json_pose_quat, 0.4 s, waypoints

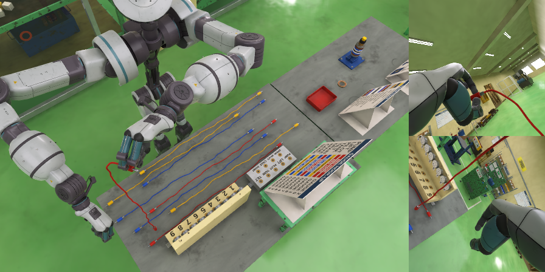R 579 -653 324, 20 -37 -90, 94 34 7, 13, tips 21 34 153, 23 81 155, 9 54 93. L 670 -442 863, 44 -77 -47, -24 41 -88, 2, tips 25 -41 133, 27 -72 135, 9 -56 79. Base. Camera 1021 -468 1580, -38 30 -88, 62 78 0
{"right": {"position": [0.579, -0.653, 0.324], "rotation": [0.196, 0.566, 0.795, -0.096], "gripper": 0.013, "thumb": [0.021, 0.034, 0.153], "index": [0.023, 0.081, 0.155], "middle": [0.009, 0.054, 0.093]}, "left": {"position": [0.670, -0.442, 0.863], "rotation": [0.132, -0.222, 0.829, -0.497], "gripper": 0.002, "thumb": [0.025, -0.041, 0.133], "index": [0.027, -0.072, 0.135], "middle": [0.009, -0.056, 0.079]}, "base": [0.000, 0.000, 0.000]}

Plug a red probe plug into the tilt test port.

{"right": {"position": [0.578, -0.652, 0.324], "gripper": 0.014, "thumb": [0.022, 0.034, 0.154], "index": [0.023, 0.082, 0.155], "middle": [0.009, 0.055, 0.093]}, "left": {"position": [0.663, -0.353, 0.808], "rotation": [0.128, -0.234, 0.832, -0.486], "gripper": 0.000, "thumb": [0.026, -0.047, 0.131], "index": [0.028, -0.067, 0.133]}}
